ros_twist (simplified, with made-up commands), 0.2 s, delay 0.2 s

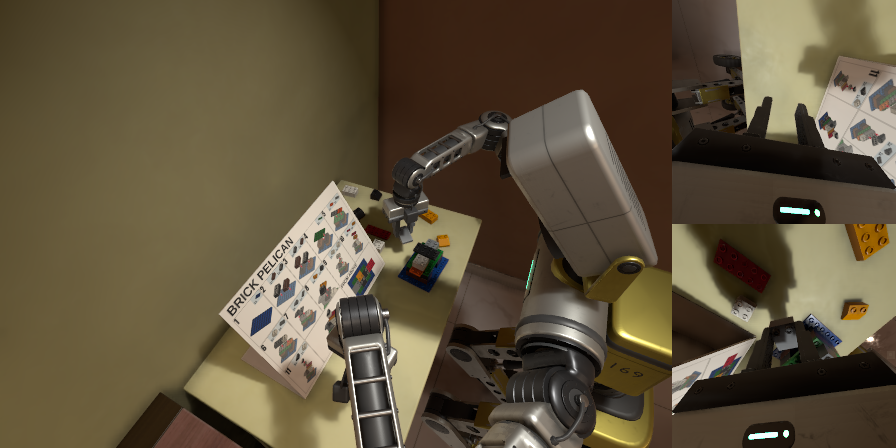R 420 -152 82, 0 0 -100, -69 -72 0, 30. L 330 280 170, 0 0 -100, 99 -10 0, 33. Base. Camera 206 495 851, 38 -56 -73, -87 -49 -8

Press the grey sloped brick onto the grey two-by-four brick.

right_twist: {linear: {x: -0.020, y: 0.004, z: 0.060}, angular: {x: 0.00, y: 0.00, z: 1.23}}
right_gripper: {position: 0.020}
left_twist: {linear: {x: 0.000, y: 0.000, z: 0.000}, angular: {x: 0.00, y: 0.00, z: 0.00}}
left_gripper: {position: 0.033}
cmd_vel: {linear: {x: 0.000, y: 0.000}, angular: {z: 0.00}}
